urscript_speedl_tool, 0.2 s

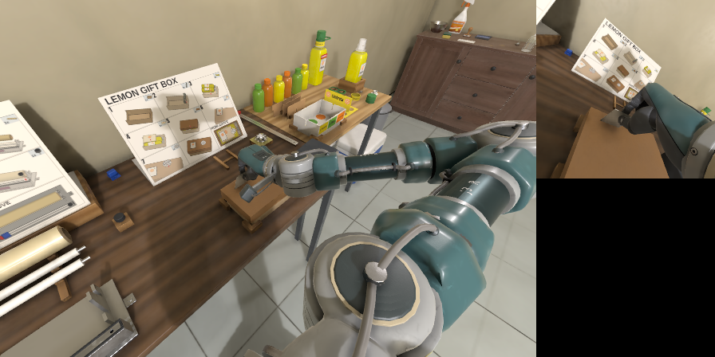R -67 432 442, -30 89 34, -53 -45 72, 0, tips 16 41 124, 17 52 126, 6 45 63, -10 43 56, -22 42 51. Base. Head -56 45. Camera 561, 0 71 70, 100 0 0

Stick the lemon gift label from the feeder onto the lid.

speedl(in_tool([-0.007, -0.056, 0.001, 0.00, 0.00, 0.00]), a=5)
rq_move(255)
set_thumb([0.000, 0.000, 0.000])
set_index([0.000, 0.000, 0.000])
set_middle([0.000, 0.000, 0.000])
set_ring([0.000, 0.000, 0.000])
set_little([0.000, 0.000, 0.000])
set_base([0.000, 0.000, 0.00])
set_head([0.00, 0.00])
